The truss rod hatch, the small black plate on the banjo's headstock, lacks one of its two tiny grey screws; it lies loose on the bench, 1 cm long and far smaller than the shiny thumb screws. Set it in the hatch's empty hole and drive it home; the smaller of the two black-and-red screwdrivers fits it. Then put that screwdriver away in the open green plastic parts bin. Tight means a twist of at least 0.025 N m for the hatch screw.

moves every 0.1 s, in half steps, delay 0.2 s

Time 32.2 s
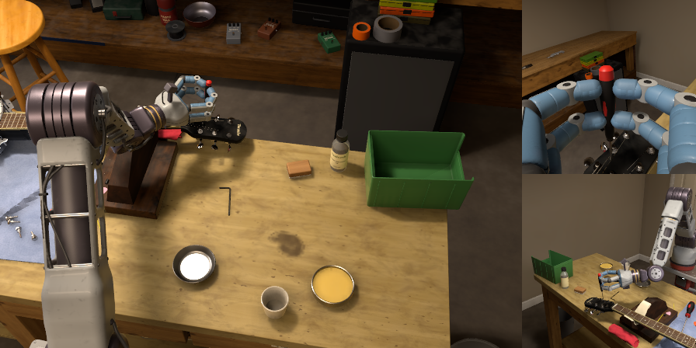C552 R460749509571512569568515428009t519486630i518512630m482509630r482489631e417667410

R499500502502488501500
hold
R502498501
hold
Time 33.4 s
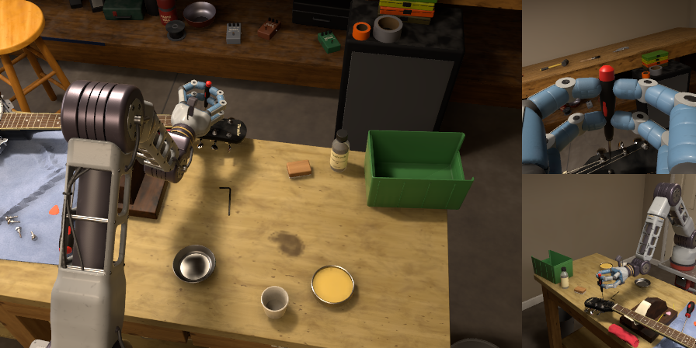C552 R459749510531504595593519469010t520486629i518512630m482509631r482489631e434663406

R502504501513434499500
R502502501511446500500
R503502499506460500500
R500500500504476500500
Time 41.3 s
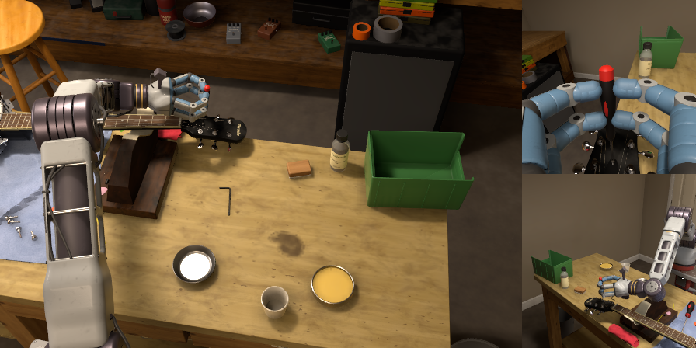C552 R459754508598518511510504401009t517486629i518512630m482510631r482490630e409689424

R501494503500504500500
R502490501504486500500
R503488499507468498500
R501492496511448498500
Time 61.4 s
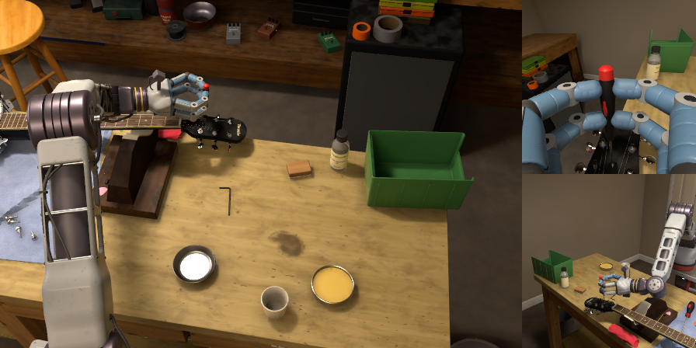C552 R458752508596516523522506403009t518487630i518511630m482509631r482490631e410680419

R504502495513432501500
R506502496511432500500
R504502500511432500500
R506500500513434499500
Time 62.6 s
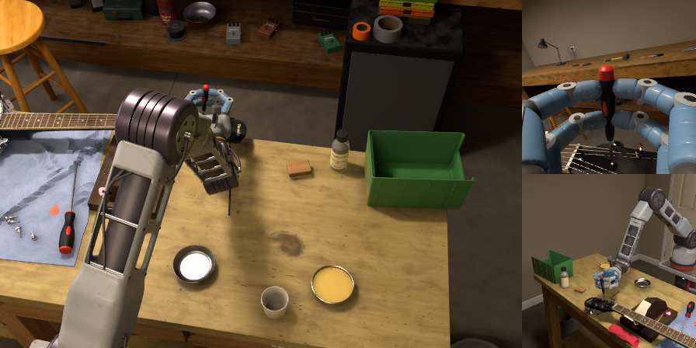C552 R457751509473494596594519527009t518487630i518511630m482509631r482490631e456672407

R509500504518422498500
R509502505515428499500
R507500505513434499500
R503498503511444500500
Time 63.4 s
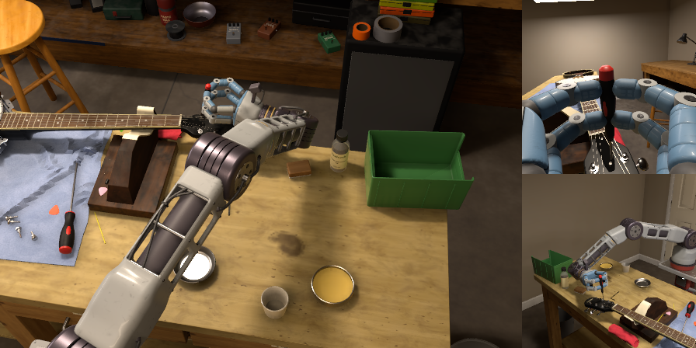C552 R457751508405482527527505596009t518487630i518511630m482509631r482490631e475715420

R499500502
hold
hold
R498500499
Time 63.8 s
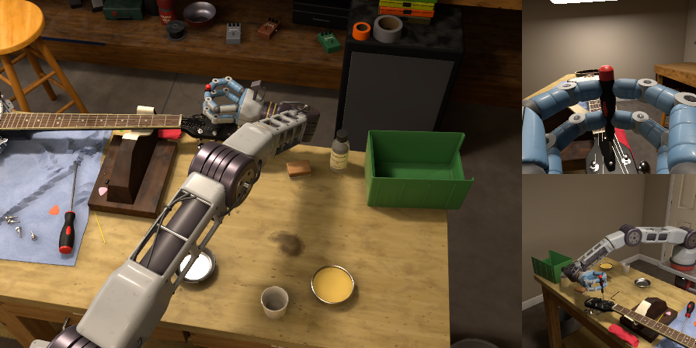C552 R457751508404482521521504598009t518487630i518511630m482509631r482490631e475720421

R496504499
R494506498
R496506499
R498506499
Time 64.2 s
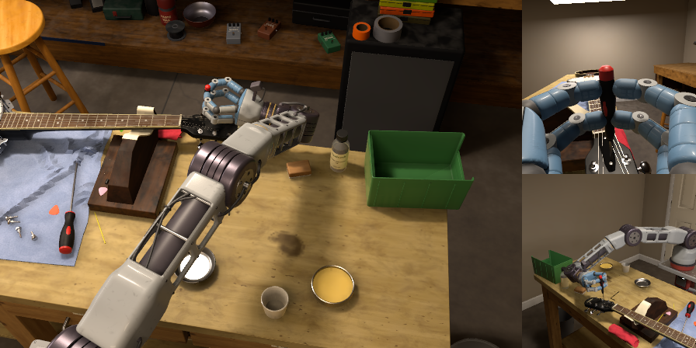C552 R456752508404481521521504598009t518487630i518511630m482509631r482490631e475720421

R499508502
R499506502
R498504499
hold
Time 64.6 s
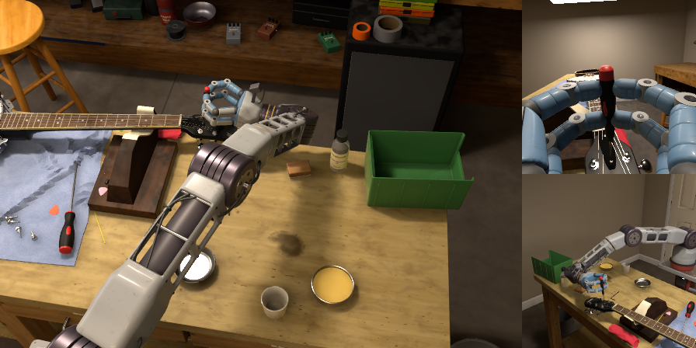C552 R456753508404481521521504598009t518487630i518511630m482509631r482490631e475721421

hold
R499504502500502500500
R500504500498512499500
R498504499496524500500
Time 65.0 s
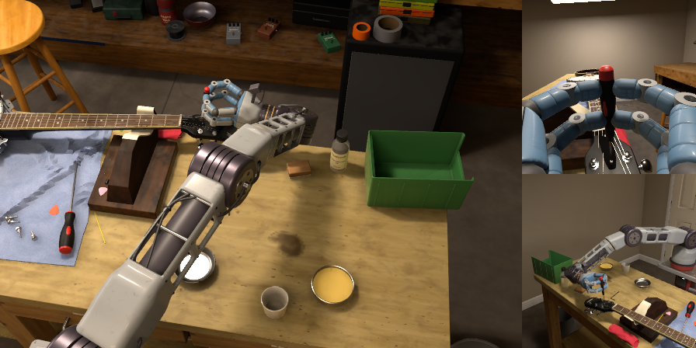C552 R456753507404481521521504598009t518487630i518511630m482509631r482490631e475721421

R498504499491538501500
R498504499489550500500
R497504497489556500500
R497504497489558500500
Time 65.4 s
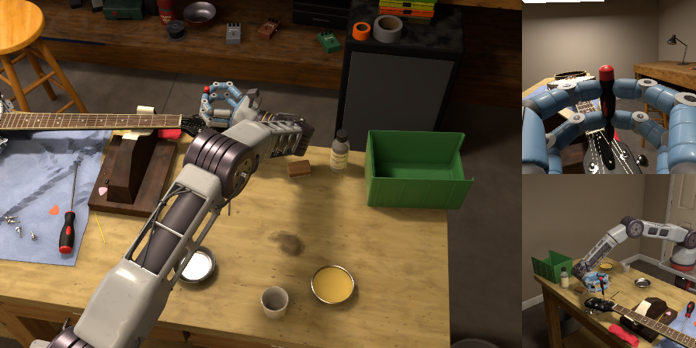C552 R456753508411482542541508591009t518487630i518512630m482509631r482490631e475709418

R496504499489558500500
R494504498487556499500
R494504498487556499500
R496504499489556500500
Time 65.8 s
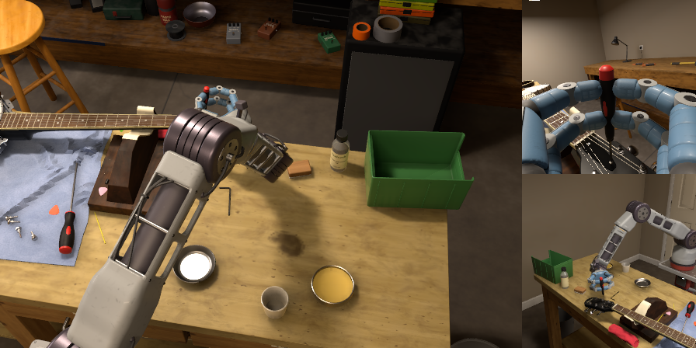C552 R456753509436486576574514565009t518487630i518511630m482509631r482490631e470688412

R496504500489558500500
R496504500489558502500
R496504500489558502500
R496504500489558502500
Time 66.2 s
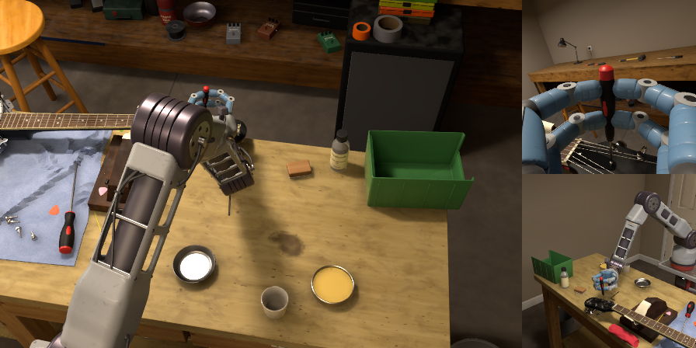C552 R456753509472493596594518529009t518487630i518511630m482509631r482490631e459675409

R496504500489558500500
R496504500489558500500
R495504502489558502500
R497504503489558502500i500473476m500477484
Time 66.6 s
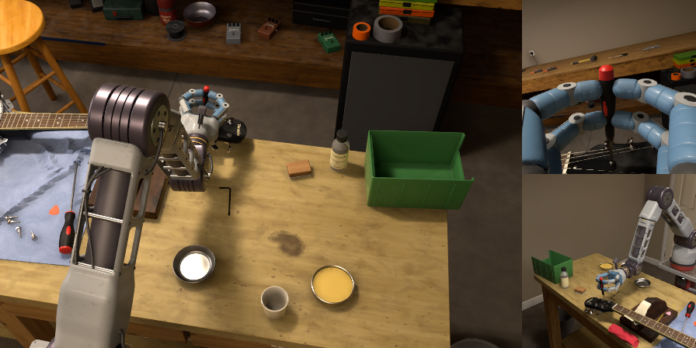C552 R457753510513501599597519487009t518487630i518511630m482509631r482490631e443668408

R497504503489560502500
R495504502489560500500
R495504502489560500500
R497504503489558500500
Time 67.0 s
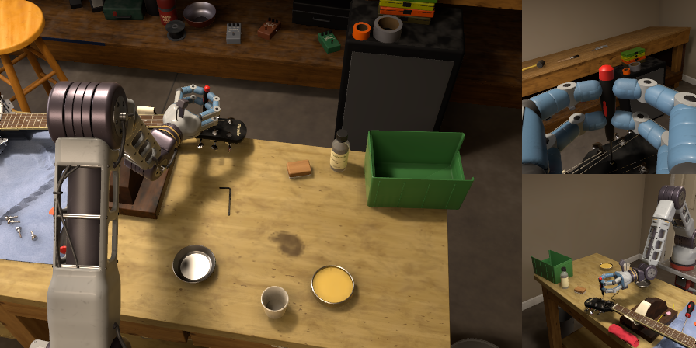C552 R458754510552509585583517447009t518487630i518511630m482509631r482490631e426666409

R497504503489558500500
R496504505490558503500
R496504505491560501500
R496504505489560500500
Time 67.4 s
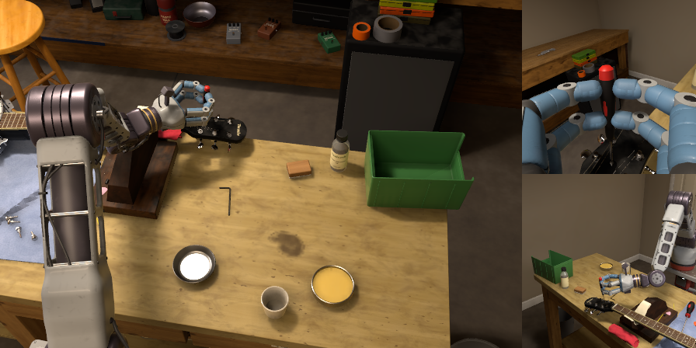C552 R458754509582514556555512417009t518487630i518511630m482509631r482490631e415671413

R496504505489558500500
R497504503491556501500
R497504503493546502500
R499504502496534500500
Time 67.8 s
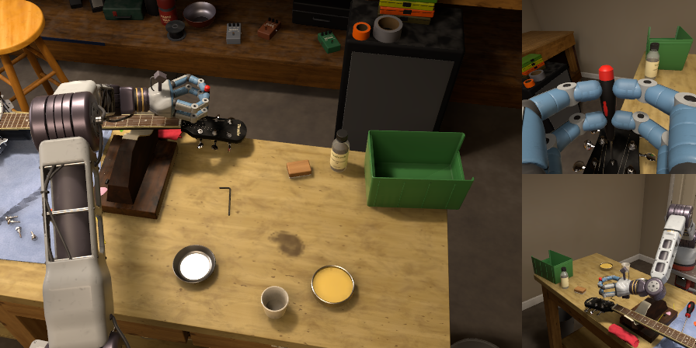C552 R459754508597518516516505401009t518487630i518512630m482509631r482490631e409684422

R499500502498518499500
R499494502500504500500
R500490500504486500500
R503488499507468498500
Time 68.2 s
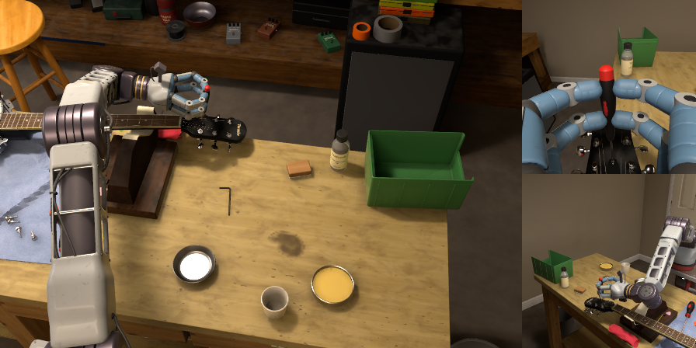C552 R458754508598519496496501400009t518487630i518512630m482509631r482490631e409697428

R501492496511450500500
R501498496513436501500
R502498494513428499500
R502500494513426501500
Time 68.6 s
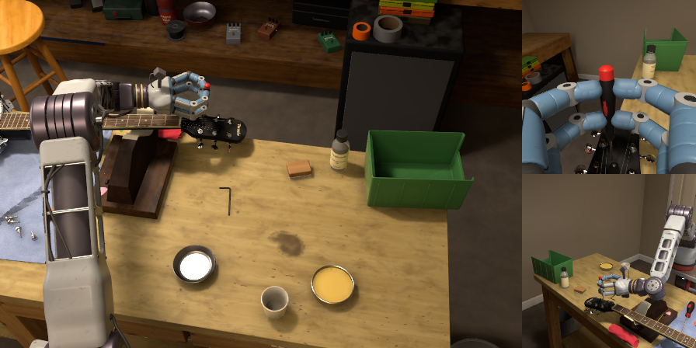C552 R459752509595517524524507403009t518487630i518512630m482509631r482490631e409685422

R502502494513428501500
R503502497513432501500
R504502500513434501500
R505498498513434501500
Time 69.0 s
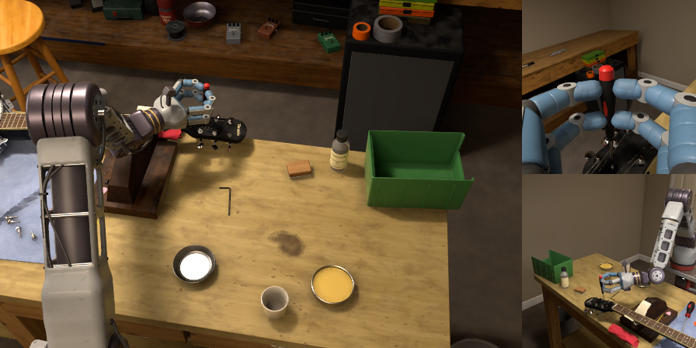C552 R458752509570512571569515429009t518487630i518512630m482509631r482490631e417668411

R504500500513432499500t501516489i499473476m499477484r499524480
R504498500513432499500
R504500500513432499500
R506498500515432499500
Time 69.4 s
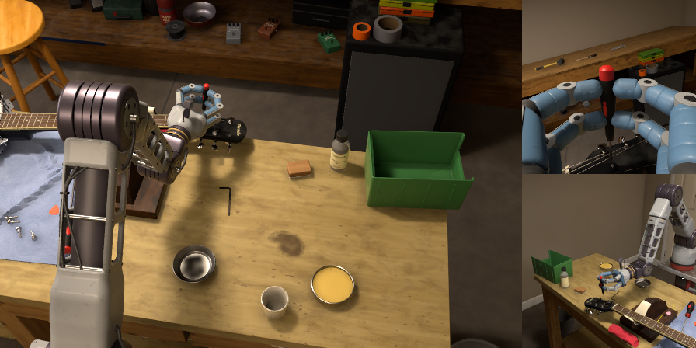C552 R458752509534505594592519465009t518487630i518512630m482509631r482490631e431664407

R507500503515428499500
R507496503515426499500
R508498501517422500500
R508498501518420498500
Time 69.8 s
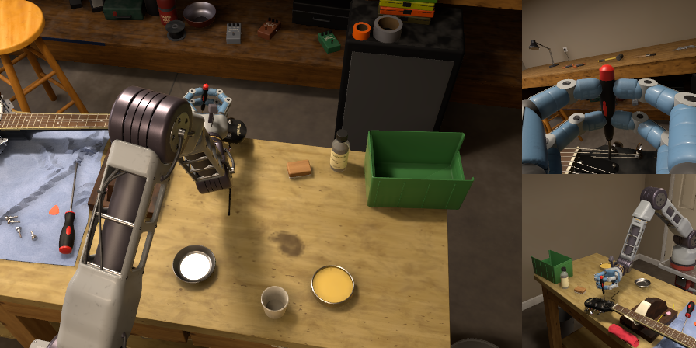C552 R456751509479495598596519522009t520487630i518512630m482509631r482489631e451669407

R510500502518418498500
R507498503517422500500
R509500504515428499500
R506498502515436499500
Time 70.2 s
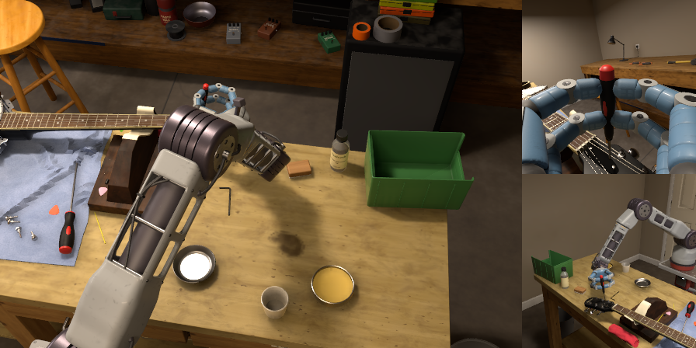C552 R456751508429486569568514572009t520487630i518512630m482509631r482489631e468685411

R506500502513444501500
R501500503511454500500
R501500503506472500500
R500500500
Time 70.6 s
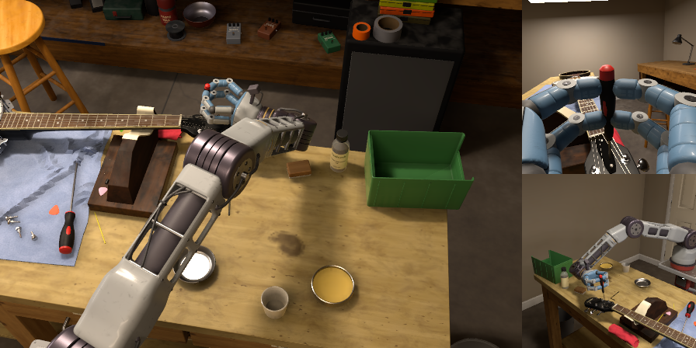C552 R456751508406482530529506595009t520487630i518512630m482509631r482489631e475709418

R500500500502498501500
R500500500
hold
R499502502
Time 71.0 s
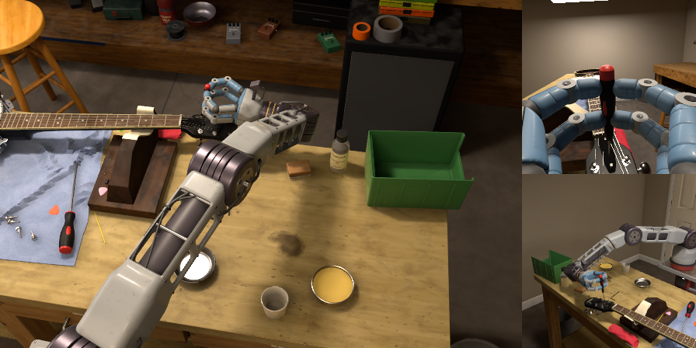C552 R456751507404482521521504598009t520487630i518512630m482509631r482489631e475719421

R500508504
R500510504
R499506502
R498506499
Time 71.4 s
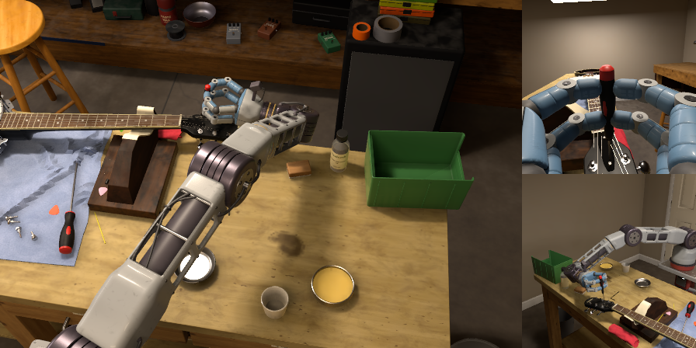C552 R456752508404482521521504598009t520487630i518512630m482509631r482489631e475720421

R498506499
R500506500
R500506500
hold
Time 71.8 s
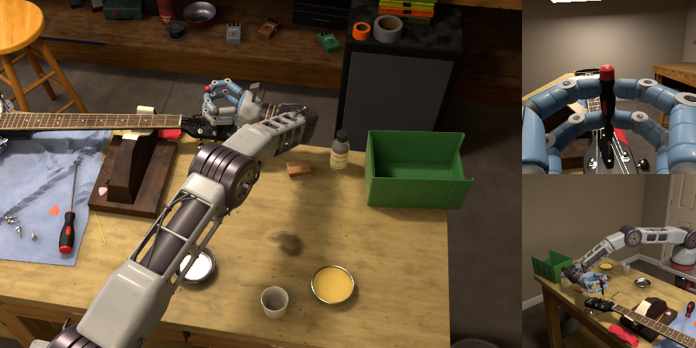C552 R456753508404482521521504598009t520487630i518512630m482509631r482489631e475721421

hold
R500500500
R500496500
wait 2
R498504499
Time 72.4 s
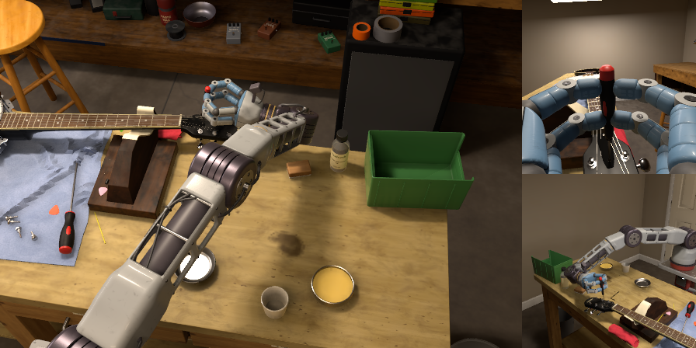C552 R456753508404482521521504598009t520487630i518512630m482509631r482489631e475721421

R498506499
hold
hold
R500502500497512501500
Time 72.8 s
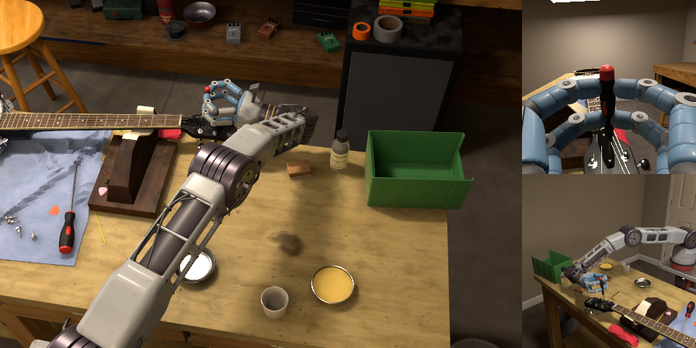C552 R456754508404482521521504598009t520487630i518512630m482509631r482489631e475721421

R499502497495526502500
R499502497491542501500t499516489m500479485r500526479
R497502497489552500500
R497502497487558499500
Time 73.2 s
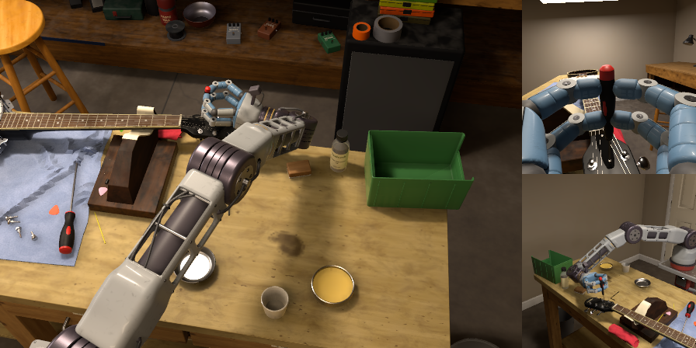C552 R456754508407481530530506595009t520487630i518512630m482509631r482489631e475714420

R497502497487560499500
R495502496487560499500
R494502498487560499500
R494502498489560500500
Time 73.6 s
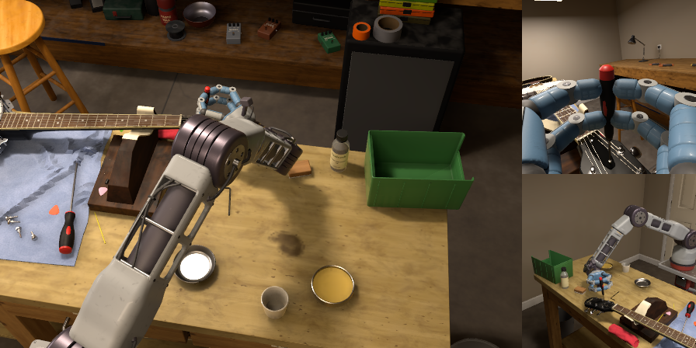C552 R456754509427485567565513575009t519487630i518512630m482509631r482489631e471692413

R496504499489560502500
R496504500487562501500
R493504502487562501500
R493504502487562501500
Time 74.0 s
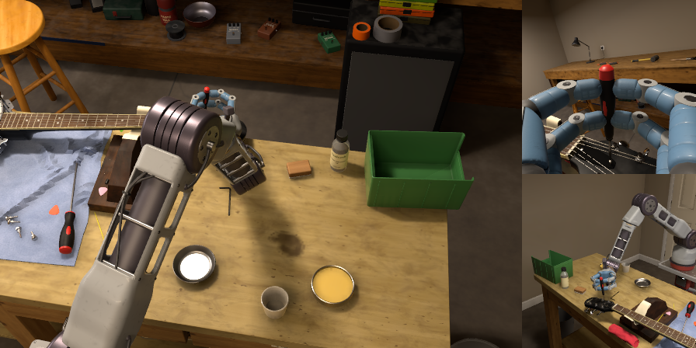C552 R457754509463491592591517538009t519487630i518512630m482509631r482489631e460677409

R495504502489562502500
R495504502489562502500
R495504502489562502500
R495504502489564502500
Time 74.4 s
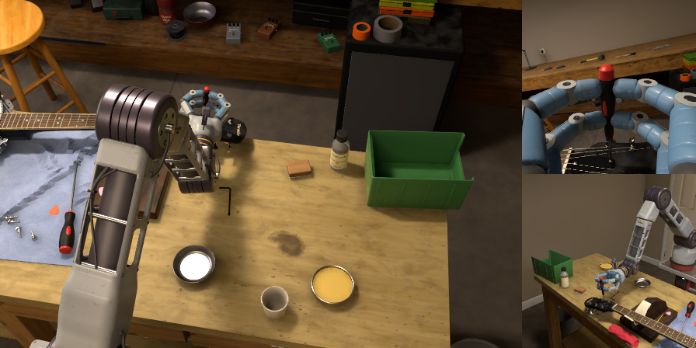C552 R457754509507500600598519494009t519487630i518512630m482509631r482489631e443668408

R494502504489564500500
R494502504489564500500
R494502504489564502500
R493502506489562502500
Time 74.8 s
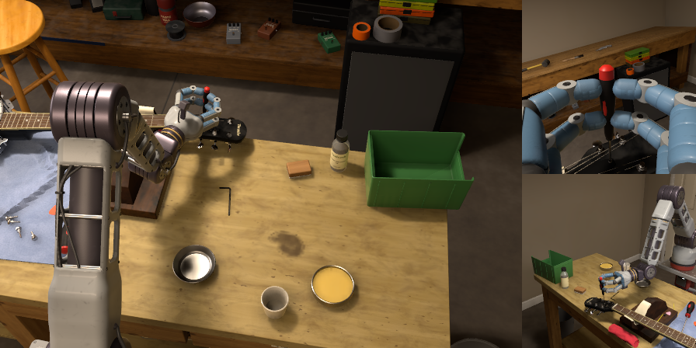C552 R458754509549508587585517450009t519487630i518512630m482509631r482489631e426666409

R495502507489562500500
R495502507489564500500
R495502507489564500500
R495504507489562500500
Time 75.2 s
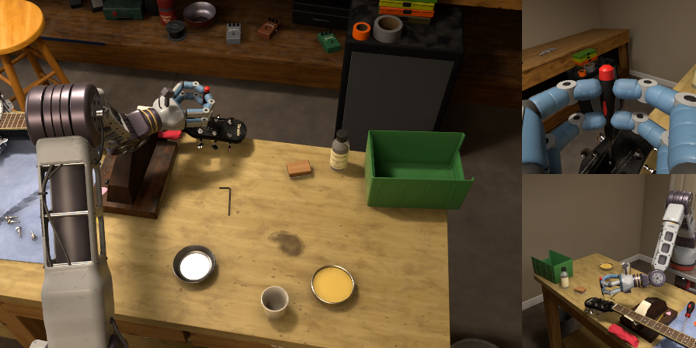C552 R458754508582515556555512417009t519487630i518512630m482509631r482489631e414672414

R495504507491560501500
R496504505493552502500
R497504503496538500500
R499500504498522499500
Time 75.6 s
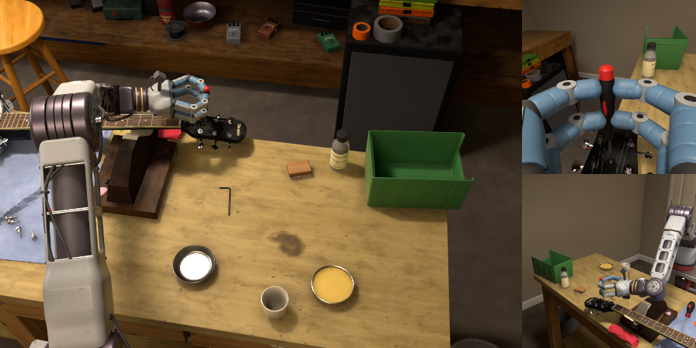C552 R458754508597518514513504401009t519487630i518512630m482509631r482490631e409687423

R499494502500508500500
R500490500504488500500t499516489i501473476m501478484r501525479
R502488501509470499500
R503492499511450498500
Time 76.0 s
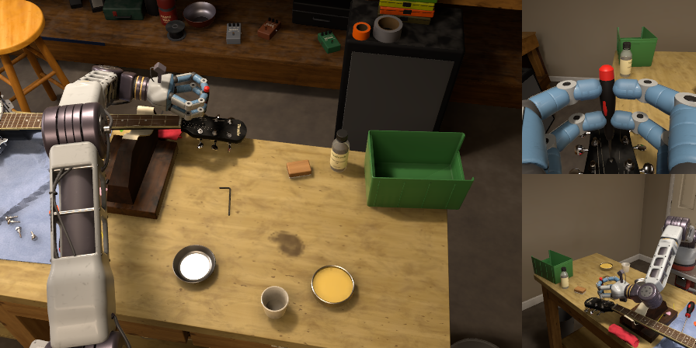C552 R458754507598519496496500400009t519487630i518512630m482509631r482489631e409697428

R503496499513436499500
R502496494513430501500
R502500494513426501500
R502502494513428501500
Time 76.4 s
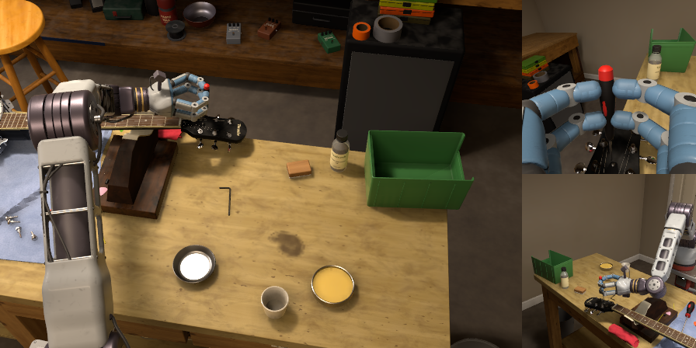C552 R459752509594516530529508405009t517486630i518511630m482509631r482490631e410680419

R503502497513432501500
R505502498513432501500
R505500498513432501500
R504500500513434499500
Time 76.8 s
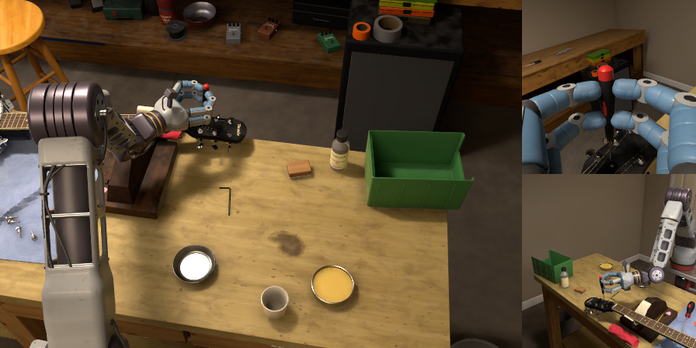C552 R458752509566511574572515433009t517486630i518511630m482509631r482490631e419666410

R506498502513434499500
R506500500513432499500
R506498500515430499500
R507500503515428499500
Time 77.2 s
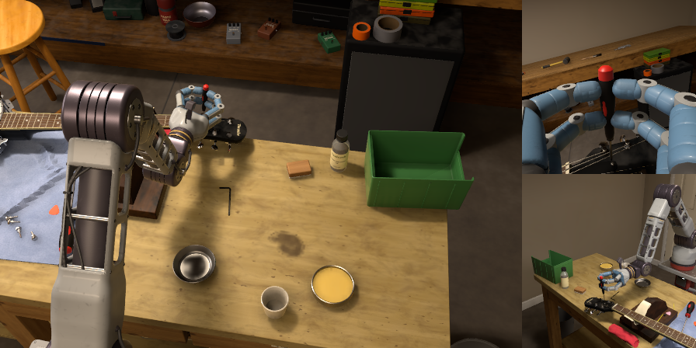C552 R457752509524504597595519476009t517486630i518511630m482509631r482489631e436665407

R507498503515426499500
R507498503517422500500
R509498504517420500500
R509500504518420498500
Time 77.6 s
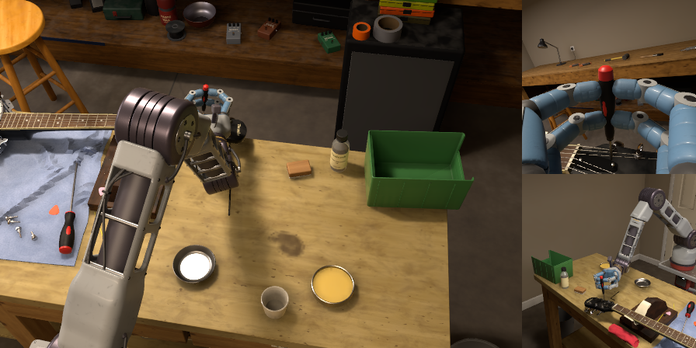C552 R456752509474494596594519527009t517486630i518511630m482509631r482489631e456672407

R509498504518422498500
R507500503515428499500
R506500502515434501500
R503500503513444501500i500474477r500525480
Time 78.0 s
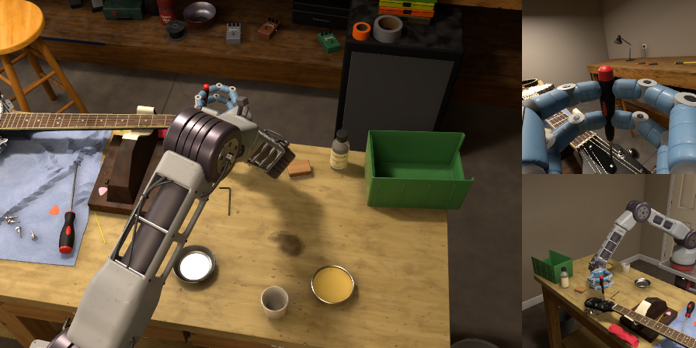C552 R456751509426485565564513576009t517486630i518511630m482509631r482489631e471690412

R503500503511454500500
R502498501506468500500
R500502500
hold
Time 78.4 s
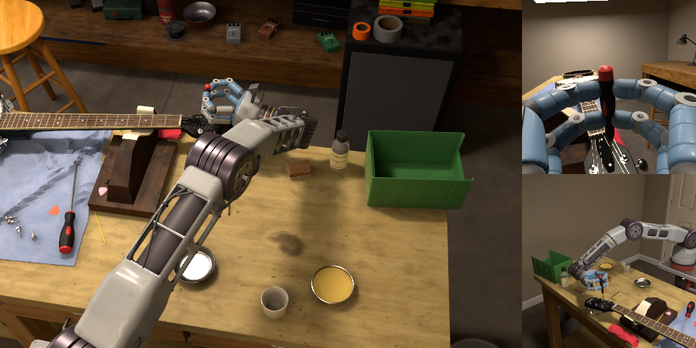C552 R456751508406482527527505596009t517486630i518511630m482509631r482489631e475715420

hold
hold
R498504499
R496510499
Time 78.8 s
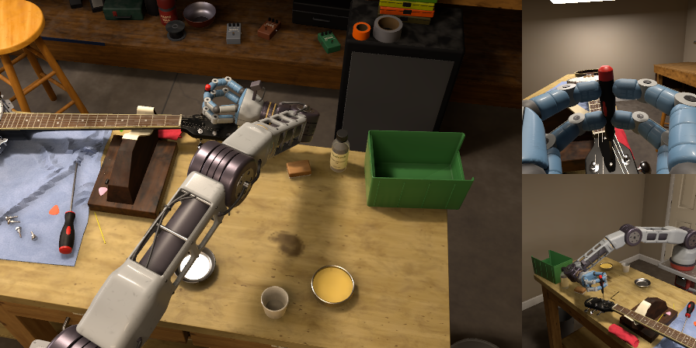C552 R456751508404482521521504598009t517486630i518511630m482509631r482489631e475720421

R496512499
R498510499
R498506499
R500504500
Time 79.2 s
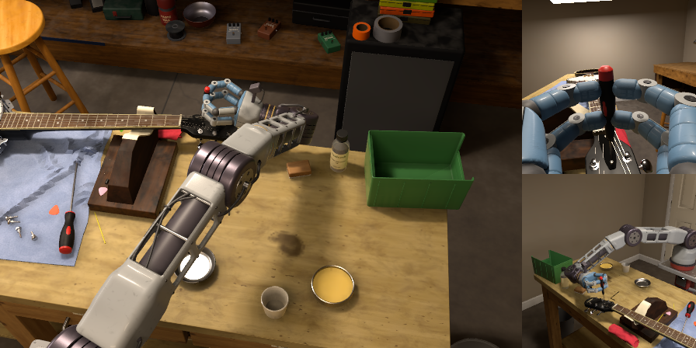C552 R456753507404481522521504598009t517486630i518511630m482509631r482489631e475720421

R500504500
hold
hold
R498504499498512499500
R498504499496526500500
